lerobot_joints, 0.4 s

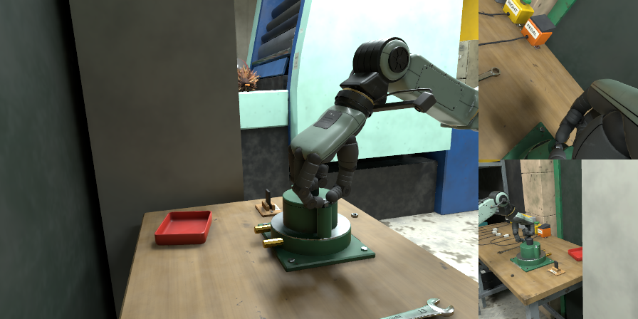R joints -14 21 93 -2 -77 -7, 690 153 913, 3 -9 -100, 95 31 0, 2, tips 22 40 128, 24 70 131, 9 52 82, -13 49 73. Torso joints 693. Camera 896 643 1110, -14 -97 -21, -99 15 -5
{"j1.pos": -13.5, "j2.pos": 20.8, "j3.pos": 93.1, "j4.pos": -1.9, "j5.pos": -76.8, "j6.pos": -6.5, "grip.pos": 2, "thumb_x.pos": 22.1, "thumb_y.pos": 39.7, "thumb_z.pos": 128.4, "index_x.pos": 24.5, "index_y.pos": 69.8, "index_z.pos": 130.6, "middle_x.pos": 8.5, "middle_y.pos": 52.2, "middle_z.pos": 82.2, "ring_x.pos": -13.3, "ring_y.pos": 49.1, "ring_z.pos": 72.9, "t1.pos": 692.6}

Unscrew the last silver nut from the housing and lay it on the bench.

{"j1.pos": -20.8, "j2.pos": 23.2, "j3.pos": 88.9, "j4.pos": -24.7, "j5.pos": -83.4, "j6.pos": 29.7, "grip.pos": 0, "thumb_x.pos": 22.8, "thumb_y.pos": 42.8, "thumb_z.pos": 127.7, "index_x.pos": 24.5, "index_y.pos": 68.1, "index_z.pos": 129.6, "middle_x.pos": 7.5, "middle_y.pos": 52.1, "middle_z.pos": 89.9, "ring_x.pos": -13.3, "ring_y.pos": 48.2, "ring_z.pos": 79.9, "t1.pos": 692.6}
